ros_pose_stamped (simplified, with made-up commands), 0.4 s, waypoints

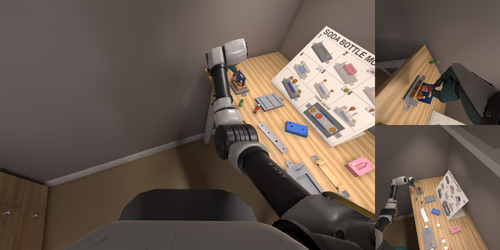R 697 -216 118, 16 -52 -84, 95 32 -2, 0, tips 15 34 125, 17 52 126, 7 44 71, -10 41 63, -22 39 57. Base. Camera 66 -1 615, 55 1 -84, 1 -100 0
pose: {position: {x: 0.6970, y: -0.2157, z: 0.1184}, orientation: {x: 0.555, y: 0.781, z: -0.176, w: 0.226}}
gripper: {position: 0.0000}
thumb: {thumb_x: 0.0149, thumb_y: 0.0337, thumb_z: 0.1250}
index: {index_x: 0.0167, index_y: 0.0522, index_z: 0.1257}
middle: {middle_x: 0.0066, middle_y: 0.0438, middle_z: 0.0707}
ring: {ring_x: -0.0101, ring_y: 0.0405, ring_z: 0.0629}
little: {little_x: -0.0217, little_y: 0.0394, little_z: 0.0567}
base: {forward: 0.0000, left: 0.0000, turn_left: 0.000}

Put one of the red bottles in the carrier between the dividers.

pose: {position: {x: 0.7060, y: -0.2249, z: 0.1009}, orientation: {x: 0.550, y: 0.786, z: -0.169, w: 0.228}}
gripper: {position: 0.0005}
thumb: {thumb_x: 0.0158, thumb_y: 0.0389, thumb_z: 0.1237}
index: {index_x: 0.0171, index_y: 0.0518, index_z: 0.1246}
middle: {middle_x: 0.0066, middle_y: 0.0438, middle_z: 0.0706}
ring: {ring_x: -0.0102, ring_y: 0.0407, ring_z: 0.0632}
little: {little_x: -0.0214, little_y: 0.0394, little_z: 0.0566}
base: {forward: 0.0001, left: -0.0002, turn_left: 0.000}
